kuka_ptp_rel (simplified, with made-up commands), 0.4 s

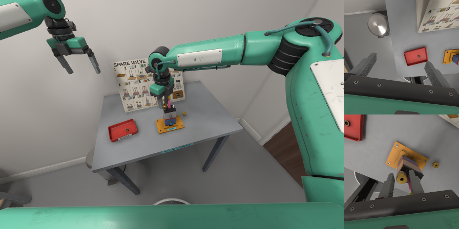R joints 112 12 -107 92 -69 78 21, 560 35 163, 0 0 -100, 81 -59 0, 33. L joints 124 50 -109 83 110 -100 31, 625 378 302, 0 0 -100, 0 -100 0, 110. Torso joints 588. Camera 136 1 530, 69 -1 -72, -1 -100 0

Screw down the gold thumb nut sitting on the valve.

R: PTP_REL {A1 -3.32, A2 0.93, A3 4.39, A4 0.34, A5 -3.34, A6 3.45, A7 -36.47}
R: GRIP(38.4)
L: PTP_REL {A1 0.04, A2 -0.03, A3 0.01, A4 -0.04, A5 0.02, A6 -0.05, A7 0.00}
